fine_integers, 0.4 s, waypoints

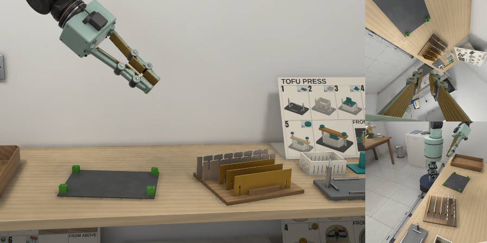R -47 -853 329, -56 -53 -64, 24 -84 48, 22. Base. Camera -1032 -111 553, 72 -64 -26, -66 -75 2
-4712,-85263,32867,24312,917,-8510,2246,0,0,0

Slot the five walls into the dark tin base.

-4676,-90999,30488,24192,-4498,-6039,2246,4,-1,-1
